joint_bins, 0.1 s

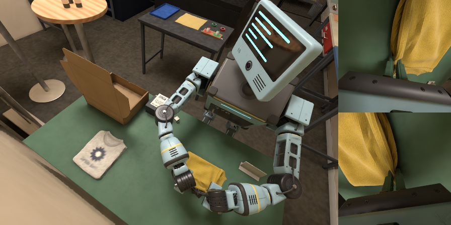R joints 114 13 -91 66 97 -96 -38, 547 -69 19, -28 -2 -96, 96 4 -28, 8. L joints 108 15 -81 70 91 -101 -33, 537 76 18, -30 -1 -95, -95 -3 30, 8. Torso joints 353. Base. Camera 804 -106 900, -54 -23 -81, -51 86 10

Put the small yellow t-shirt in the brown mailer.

128 128 128 128 128 128 128 13 128 128 128 128 128 128 128 13 128 128 128 128
